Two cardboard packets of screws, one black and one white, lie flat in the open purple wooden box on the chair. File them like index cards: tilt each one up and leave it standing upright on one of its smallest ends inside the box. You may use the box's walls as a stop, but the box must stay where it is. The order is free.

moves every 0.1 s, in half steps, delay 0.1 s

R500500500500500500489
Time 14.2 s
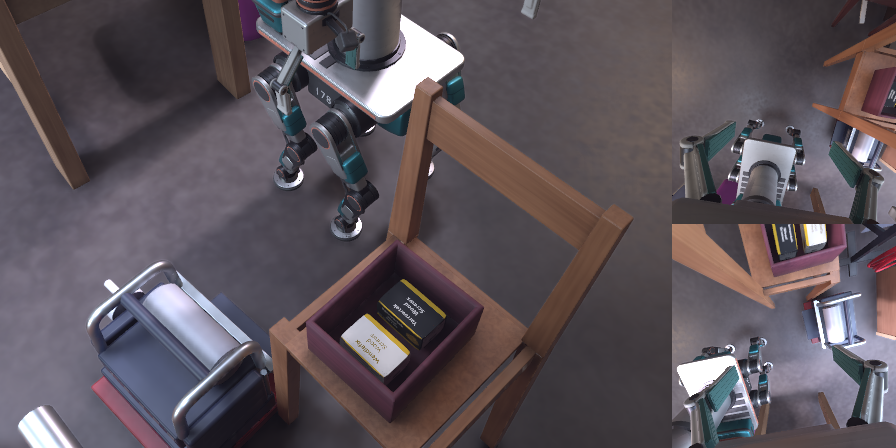C556 R496713462500600500427500431144e419616473 L599696499500600500427500431144e647628569

R501508482500504498500
R501520452499508494474
R507536416498514488500
R515550389498516484477
R525560376496514483500e492592456
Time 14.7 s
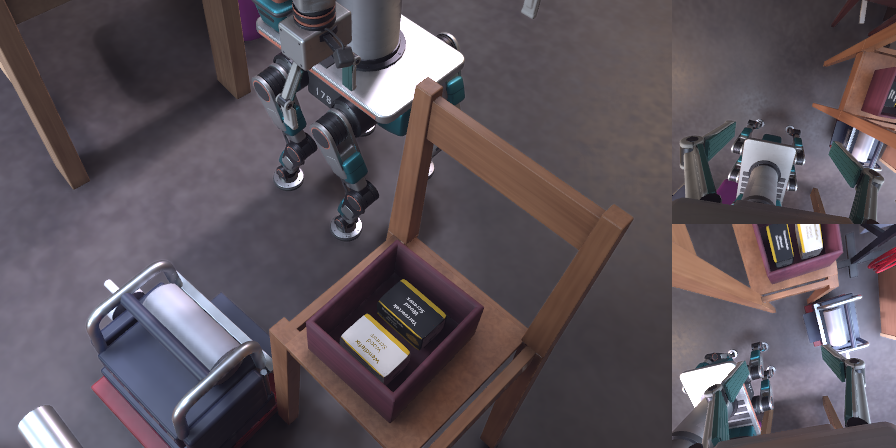C556 R497718451505600500423504436106e417622471 L599696499500600500427500431144e647628569

R535566372494512483486e502616446
R539564389494508487500
R538552411494506489500
R534542434
R529534444495502493500
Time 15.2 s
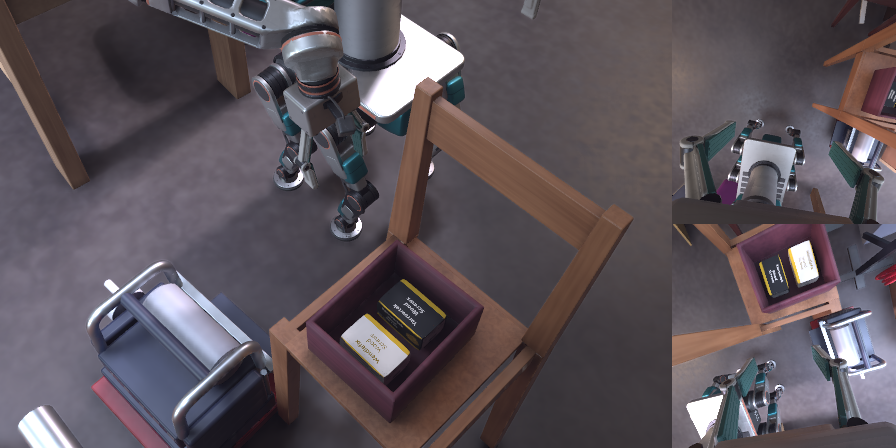C556 R503729432513599497421509440092e418640463 L599696499500600500427500431144e647628569

R528536446495502493492
R537546431495502493500e533712495
R553558419493500491500e562706491
R571568407493498491500e587680487
R579576403491496491500e601646485
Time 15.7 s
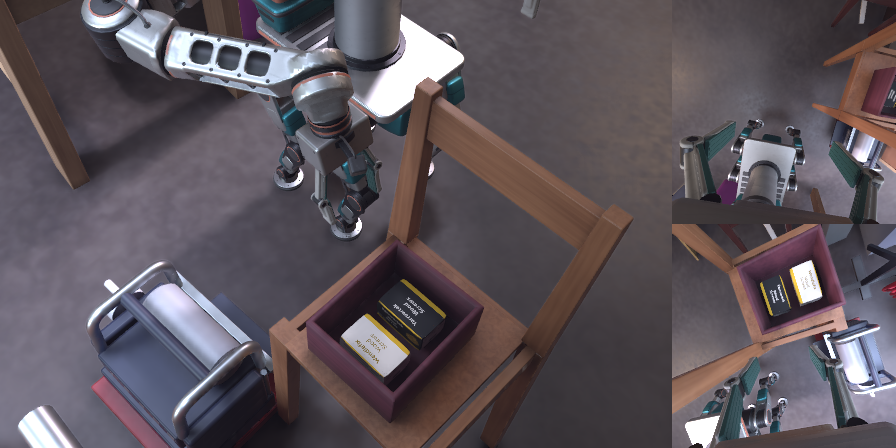C556 R510737418519598495421512440084e421676460 L599696499500600500427500431144e647628569

R586578402491494491500e612622484
R587580404491492493500e615602487
R589580406491492493500e621588490
R591580406489492492500
R585574416489490492500
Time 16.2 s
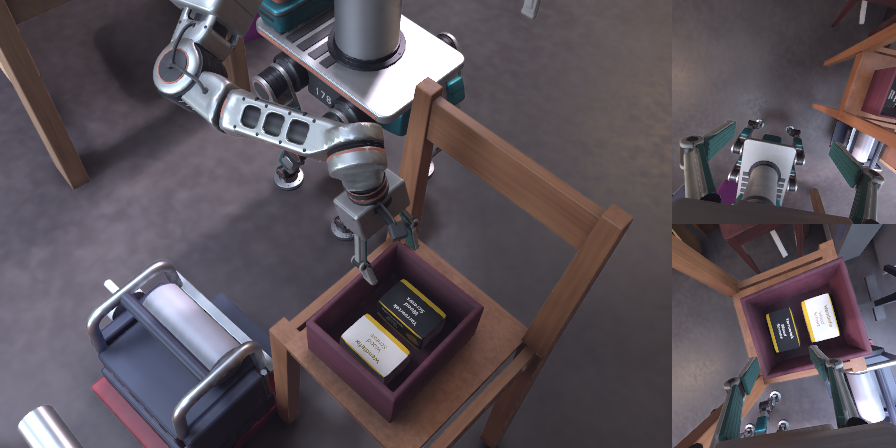C556 R527753399525597492424514436084e444702457 L599696499500600500427500431144e647628569

R576566426491490495500
R554546447
R531524470494498497500
hold
hold
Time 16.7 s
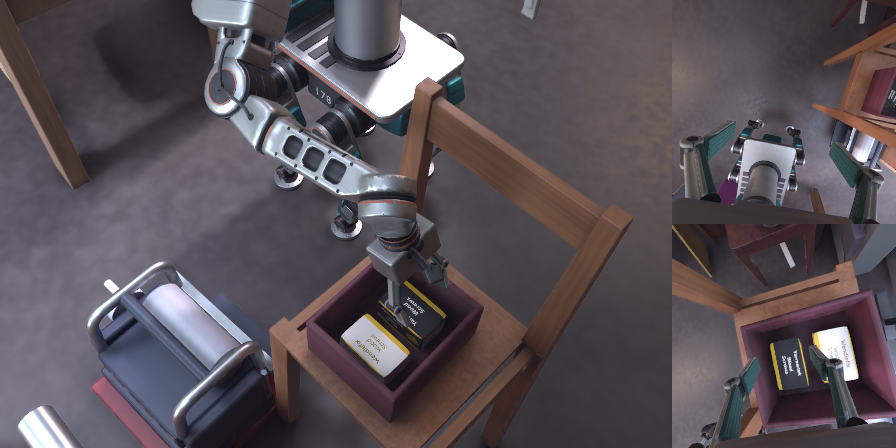C556 R539764387528595490428514432084e463709455 L599696499500600500427500431144e647628569

R500500498
hold
hold
hold
R500498498
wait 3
R507528497
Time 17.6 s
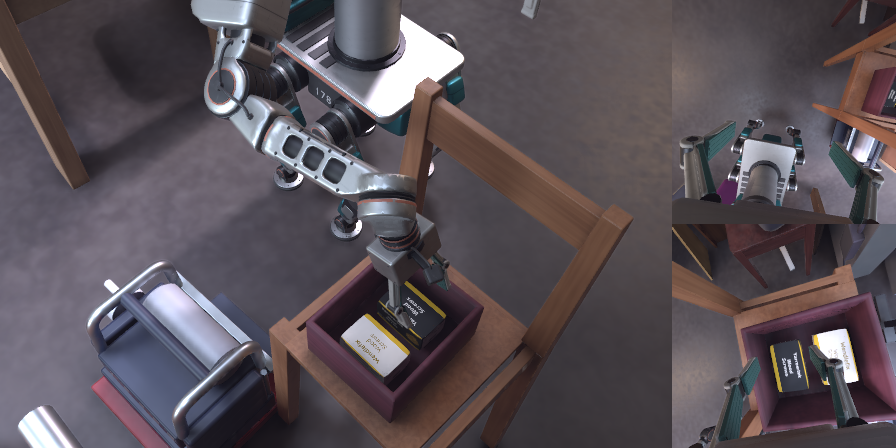C556 R539764387529595489428514432084e463709455 L599696499500600500427500431144e647628569

R513554494
R519572495
R521570495
R519562495
R517554494
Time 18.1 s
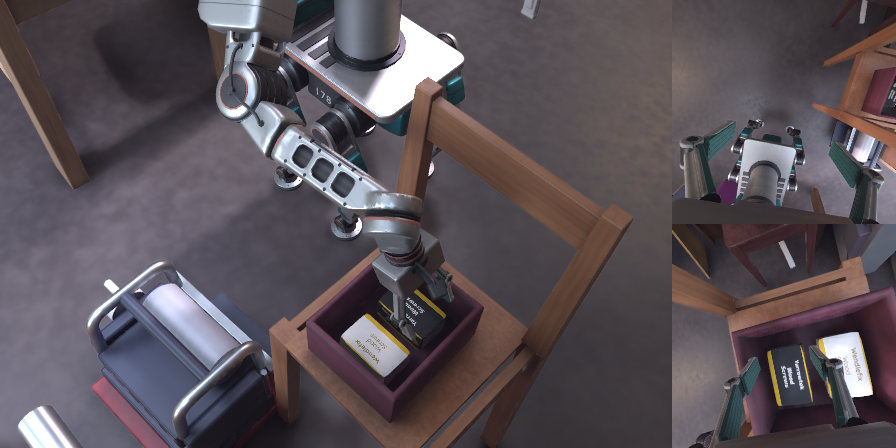C556 R542774386529595490428514432084e468712456 L599696499500600500427500431144e647628569

R513552492498500502500
R511548492495500503497
R507538493488500512500
R505526495481500519500
R505512497481500517500
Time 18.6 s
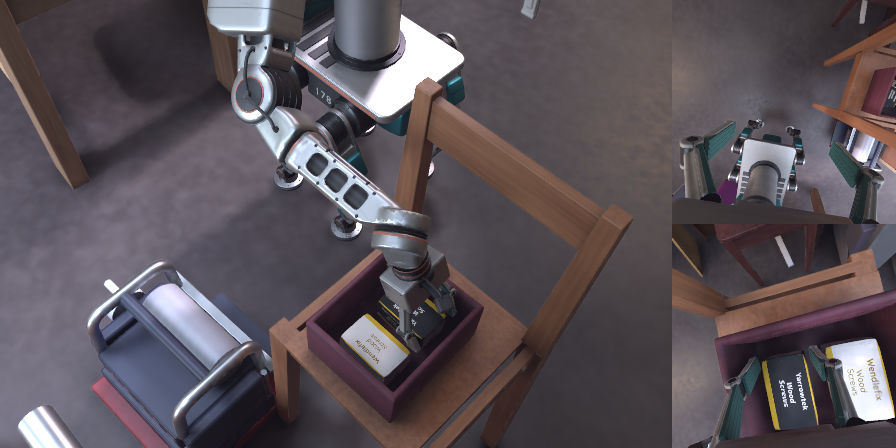C556 R545784385524596485427507432081e474715458 L599696499500600500427500431144e647628569

hold
R500502500
R500502500500500502488
hold
R498500500
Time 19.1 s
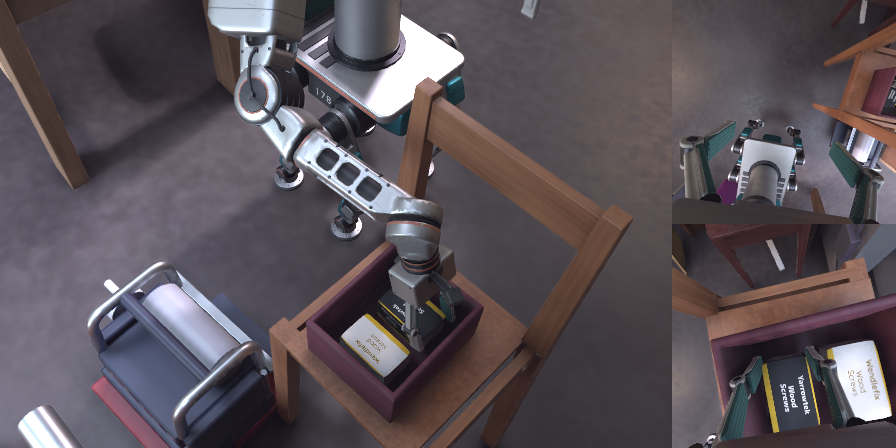C556 R545785384519596480427501431072e475715458 L599696499500600500427500431144e647628569

hold
R498498500500500500496
R495482503
R493462507500498500500
R490438513498496500500
R489424517500494500505
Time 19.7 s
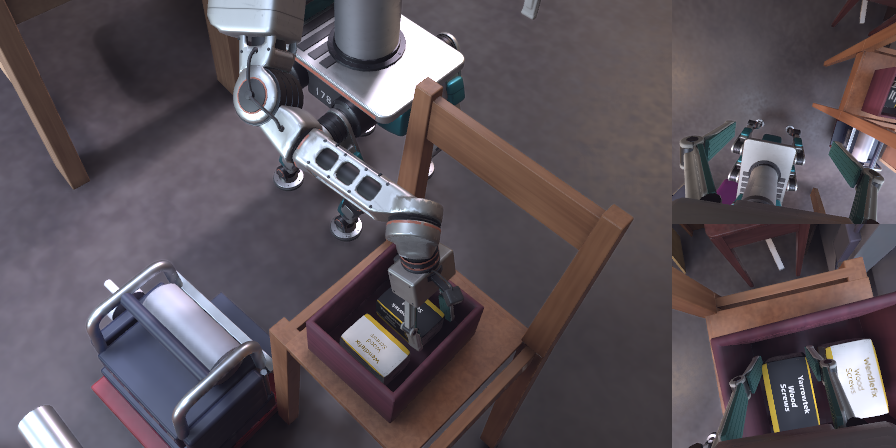C556 R545784385519596480427500432072e474715458 L599696499500600500427500431144e647628569

R485422520500494500500
R483432522
R487452518500496500500
hold
hold
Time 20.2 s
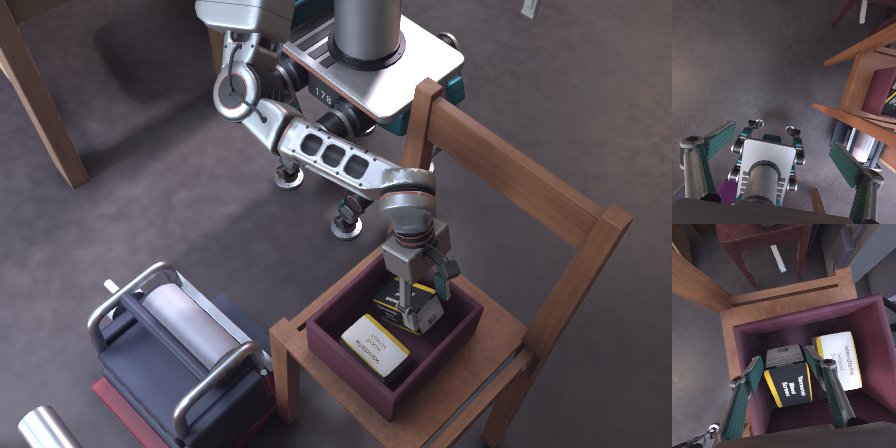C556 R541771389519596480429500429072e466713457 L599696499500600500427500431144e647628569

hold
R500494500
hold
hold
R491490509490500488500
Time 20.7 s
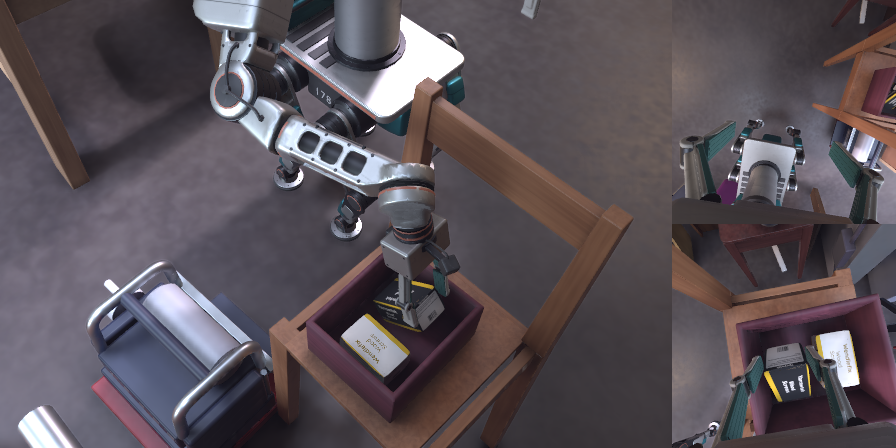C556 R541770389520596480430500429072e465712457 L599696499500600500427500431144e647628569

R479484517479500479500
R465480531468500469500
R455478544467500465500e354512573
R448482553467500467500
R445490556470498469507
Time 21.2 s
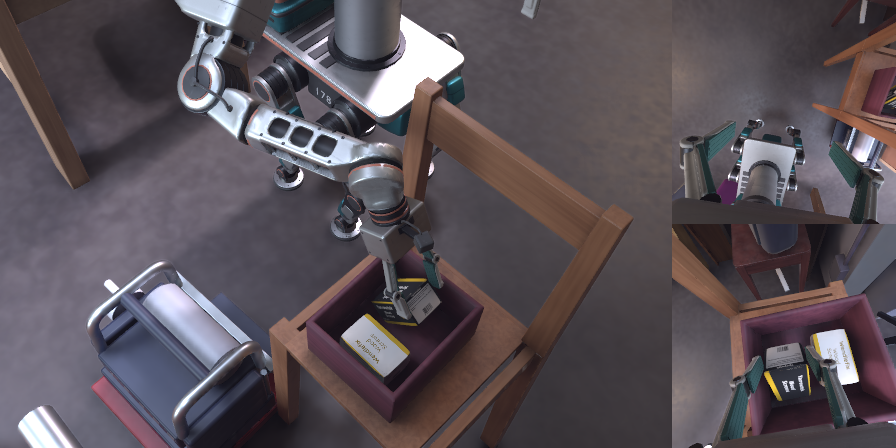C556 R536766394536586464430500429072e441715468 L599696499500600500427500431144e647628569

R445494556479498479505
R450502553490498488507
R457504546499500496505
R464510535502500500510
R476508523502500502508
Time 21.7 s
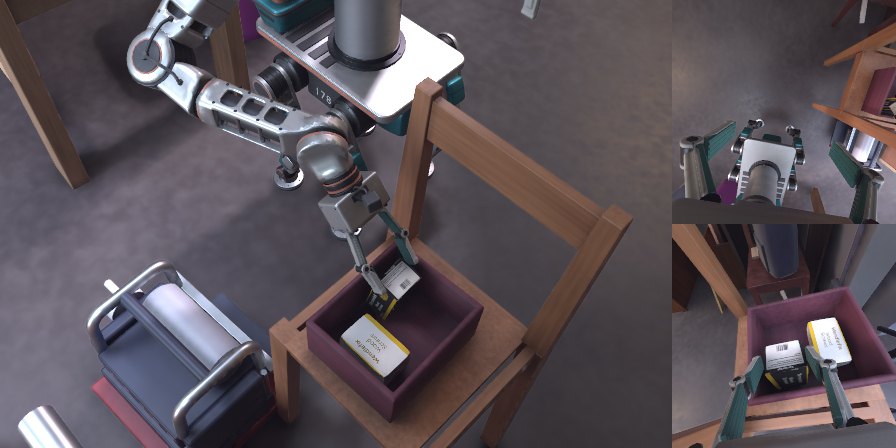C556 R527766404546576455430500429072e426713479 L599696499500600500427500431144e647628569

hold
hold
R498500500
R502486498503500505500
R507472495507500507500
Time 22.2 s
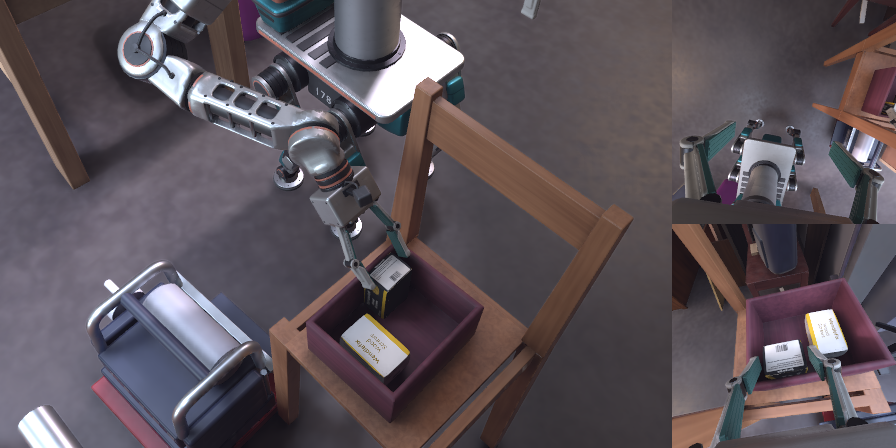C556 R524767406546577455430500429080e423712481 L599696499500600500427500431144e647628569

R517468484512500512500
R522474473516500517503
R520476446517502521500
R512478423515504524500
R503484401512504526500
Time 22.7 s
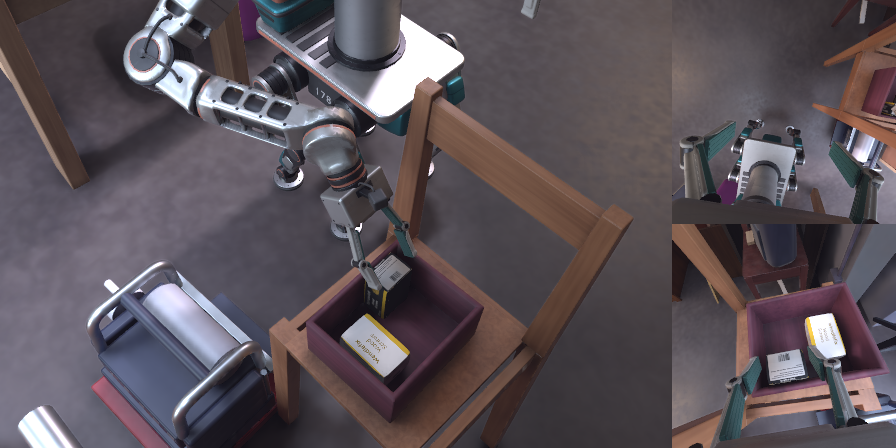C556 R527762403539584461430499429081e429708472 L599696499500600500427500431144e647628569

R500500391510504528500
R501520389510504528500
R502538395510506528500
R502556407510506528500
R503566424508506526500
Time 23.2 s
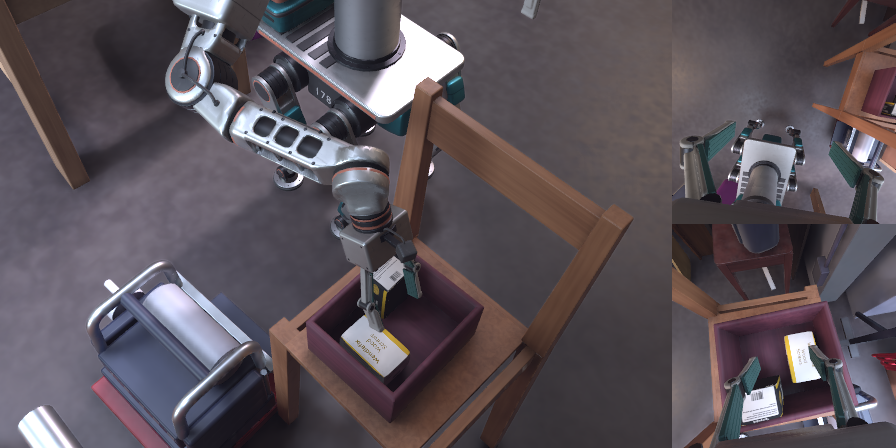C556 R527764380519593468428491431083e455708456 L599696499500600500427500431144e647628569

R503554450505504519500
hold
hold
R500504500498500502500
R500502500
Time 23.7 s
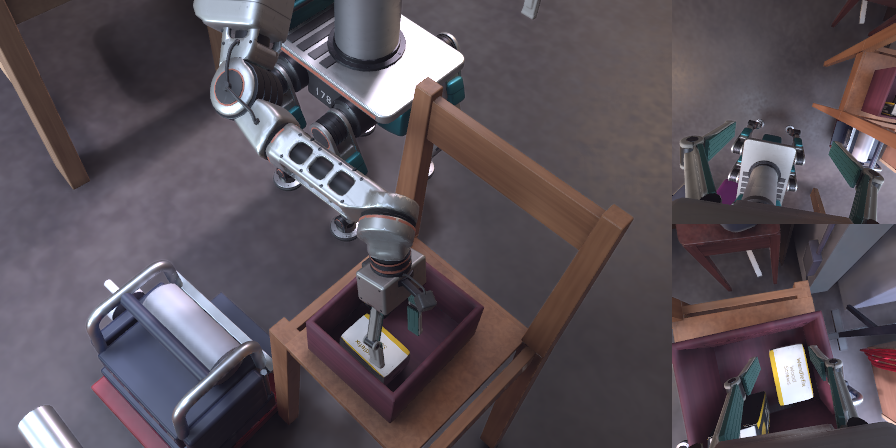C556 R527772371509595471428487432083e466708454 L599695499500600500427500431144e647628569

hold
hold
R499516494500498500500
R500532488
R502546484500498500500
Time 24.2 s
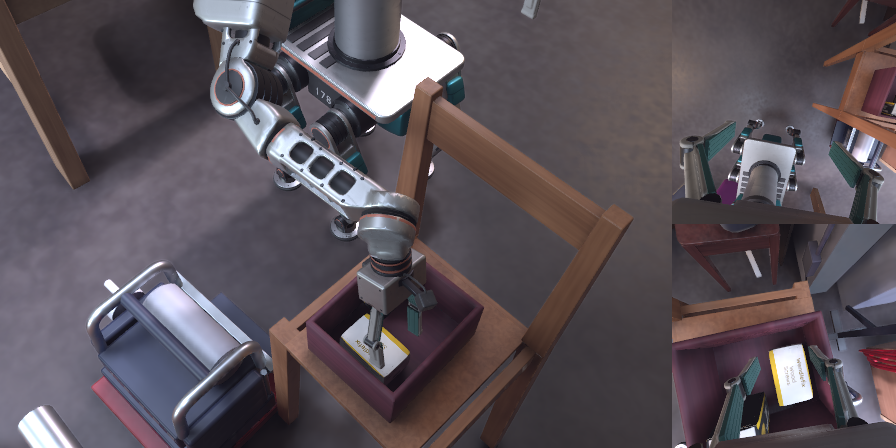C556 R527772371509595471428486432083e466709454 L599696499500600500427500431144e647628569

R504550484
R506548487
R508546489503500496496
R507538493510500487500
R507526495519500481500
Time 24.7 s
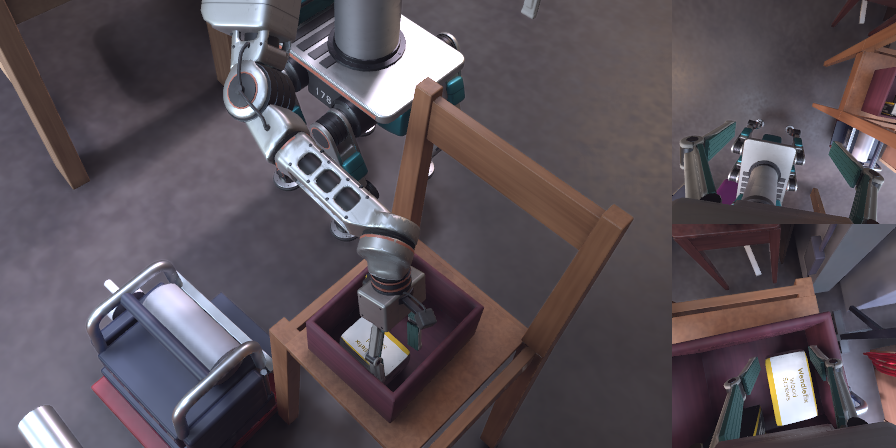C556 R528782369510595472429487431083e472710454 L599696499500600500427500431144e647628569

R506514499517500480500
hold
hold
R502502502500500498489
hold
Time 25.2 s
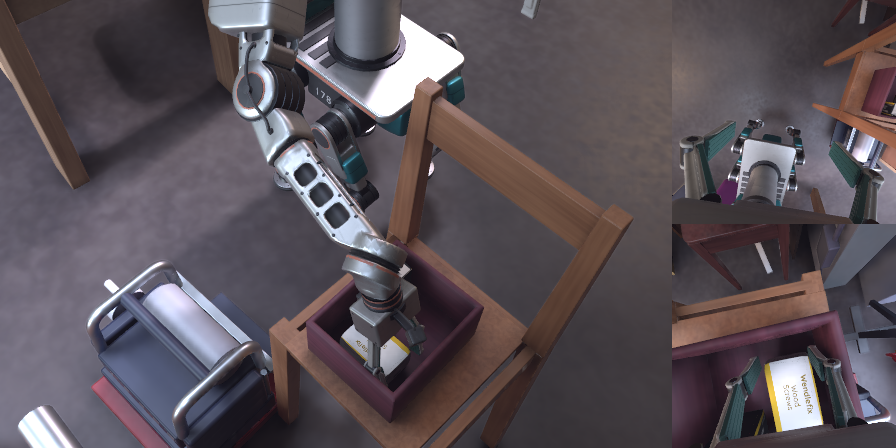C556 R529785368519596480428500430076e475709453 L599696499500600500427500431144e647628569

R502500502
hold
R502498502502500500495
R497482506
R495462509
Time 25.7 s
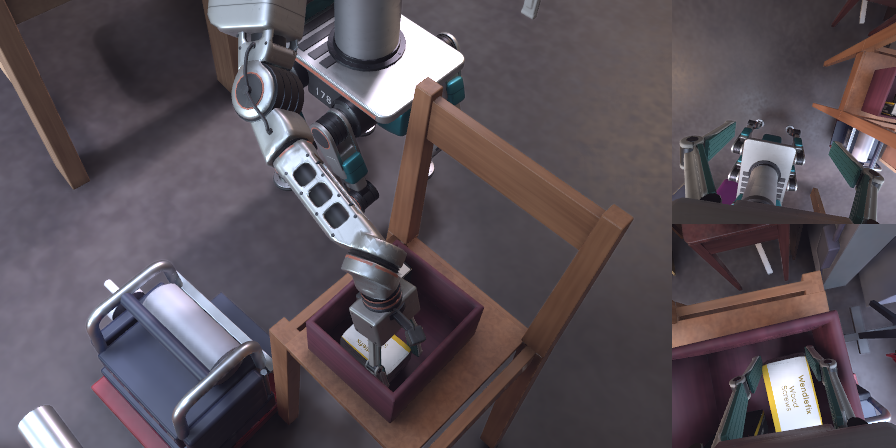C556 R529785368519596480428500430072e475709453 L599696499500600500427500431144e647628569

R488438510500500500500
R484424510498498500500
R480422515498496500500
R475430517
R480452515
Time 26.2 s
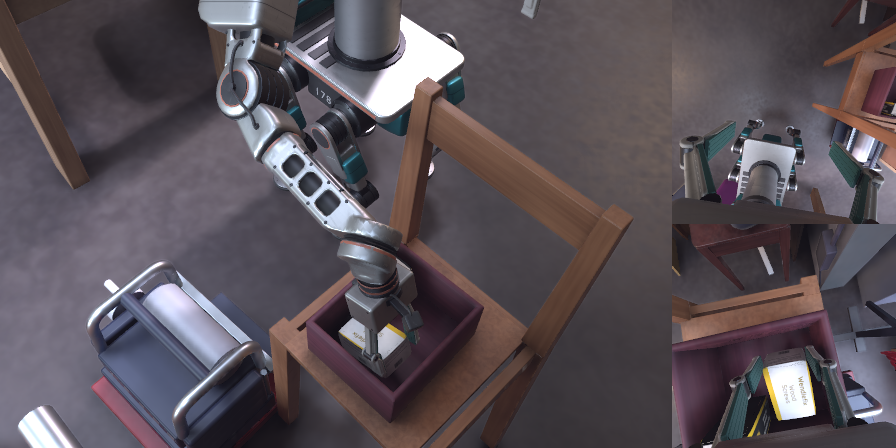C556 R527775370520596480429500430072e468708453 L599695499500600500427500431144e647628569

hold
hold
hold
hold
hold
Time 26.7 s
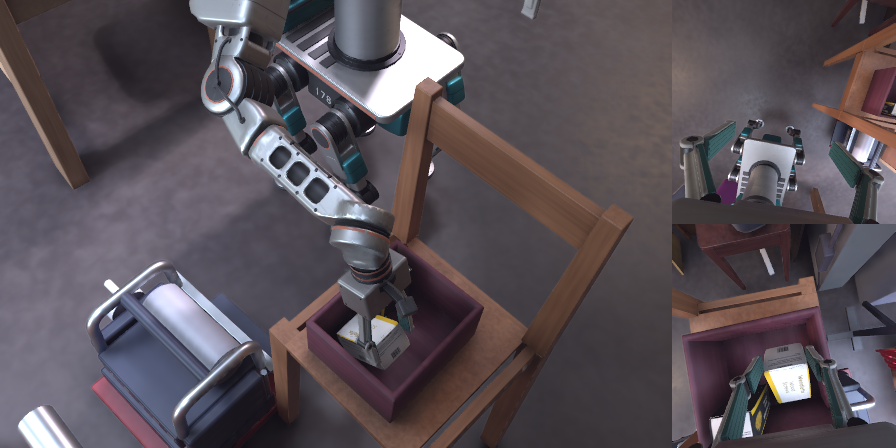C556 R524770372520596480430500429072e462707454 L599696499500600500427500431144e647628569

R489488506490500488500
R477484517479498479500
R463478531470498469500
R453478544467498467500
R448482551467500467500
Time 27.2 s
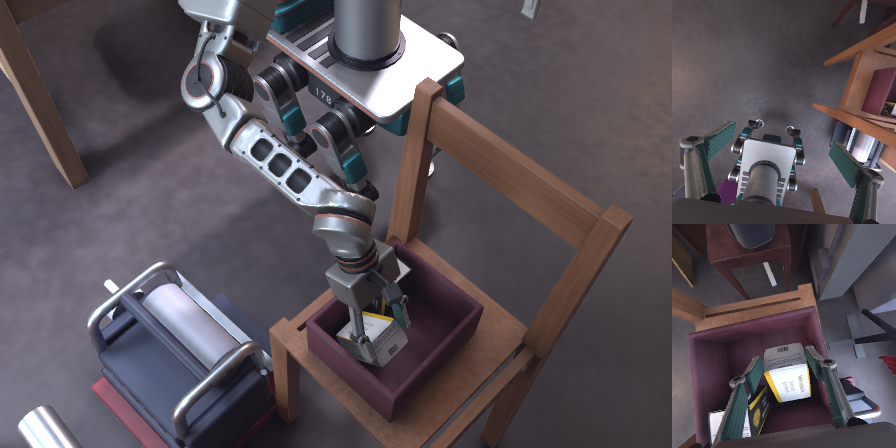C556 R522768374529591472430500429072e450708458 L599696499500600500427500431144e647628569

R447488555470500469500e362482582
R447494555479498479500e390476570
R449498555490498488500e417472554
R456504548e442474538
R464510539500500500510e457480528
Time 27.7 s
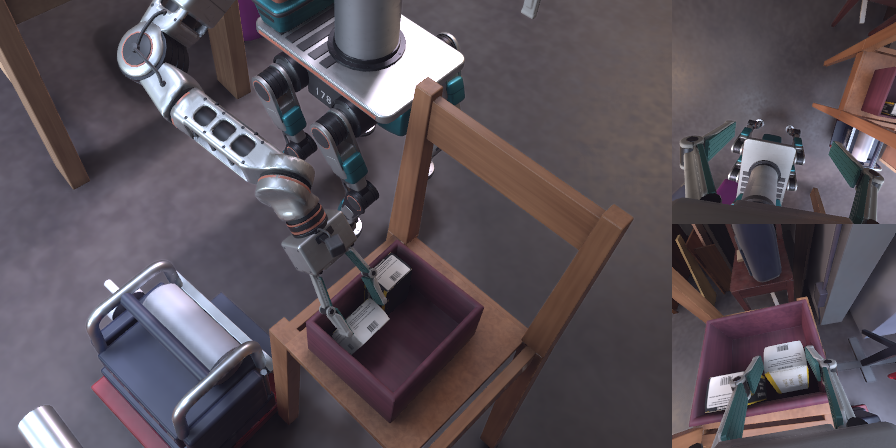C556 R511765384546577455430500429072e424706474 L599696499500600500427500431144e647628569

R474510526500500500508e473486518
Re487492508
hold
hold
R497488506
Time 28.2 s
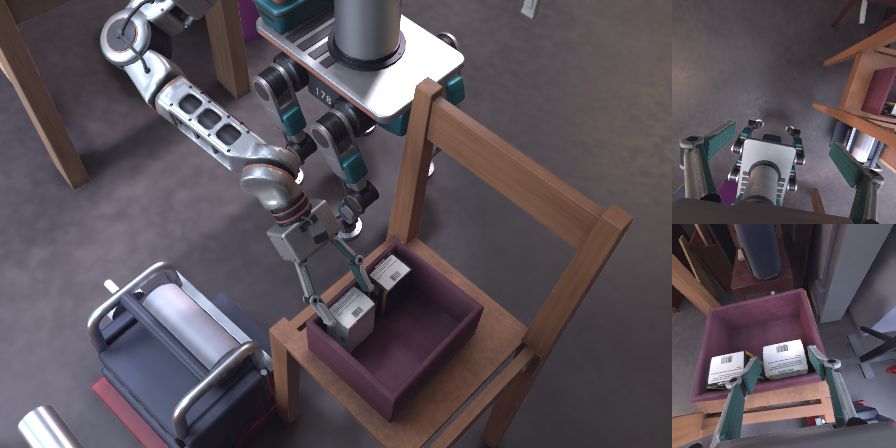C556 R506767389546576454430500429080e418703478 L599696499500600500427500431144e647628569

R493470509
R485442516
R480422523502500500530e463450505
R481402532e458446512
R482390540502500502540e459452518
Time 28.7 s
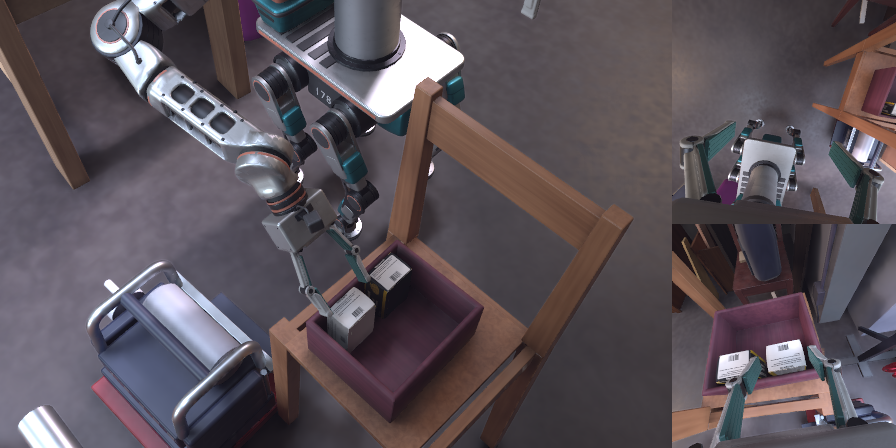C556 R504758392546576455430500429080e412696479 L599696499500600500427500431144e647628569

R486388540500500502540
R486396540500500502540
R492426529500500500523
R495458518
R497484506
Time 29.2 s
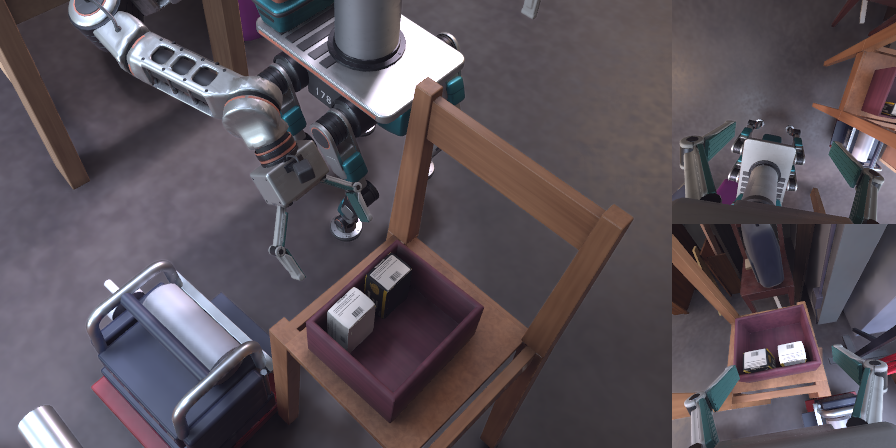C556 R501738399546577455430500429144e407691483 L599696499500600500427500431144e647628569

hold
hold
R500500500
hold
hold
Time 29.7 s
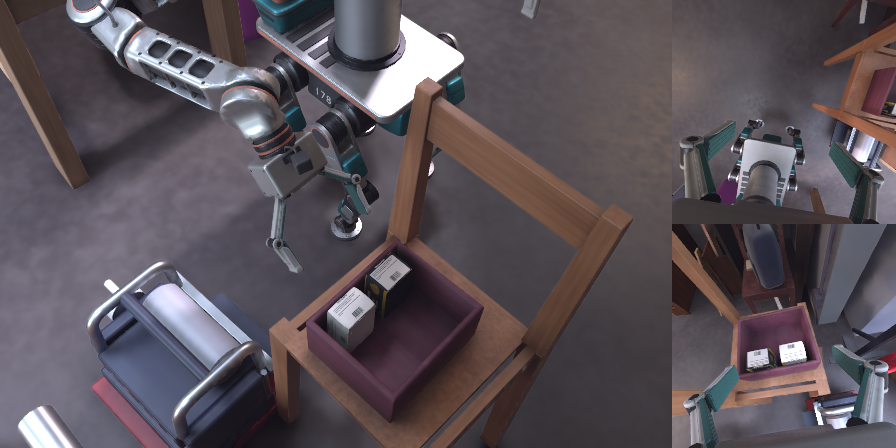C556 R501737399546577455430500429144e407691483 L599696499500600500427500431144e647628569

R502500500
hold
hold
hold
hold
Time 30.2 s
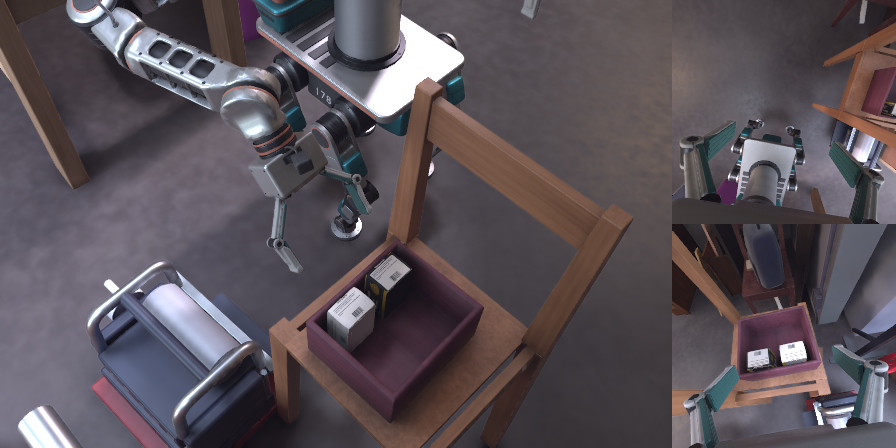C556 R501737400546577455430500429144e407691483 L599696499500600500427500431144e647628569

done
